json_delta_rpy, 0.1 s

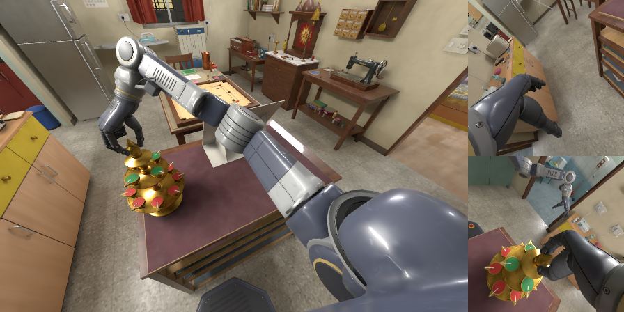R 546 95 1142, 0 1 -100, -37 93 0, 26, tips 15 25 125, 24 66 127, 7 66 126, -10 40 66, -21 39 59. L 429 557 983, 0 0 -100, -100 -9 0, 96, tips 15 12 123, 21 -106 124, 4 -106 125, -13 -107 122, -28 -104 102. Base. Head -25 45. Camera 108 -32 1449, 64 -30 -71, -42 -91 0

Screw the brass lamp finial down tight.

{"right": {"position": {"x": 0.4, "y": 0.1, "z": 0.1}, "grip": 0.11, "thumb": {"thumb_x": 1.8, "thumb_y": 15.8, "thumb_z": -4.2}, "index": {"index_x": -0.7, "index_y": -7.0, "index_z": -2.2}, "middle": {"middle_x": -0.9, "middle_y": -7.1, "middle_z": -2.0}, "ring": {"ring_x": 0.0, "ring_y": 1.0, "ring_z": -1.5}}}
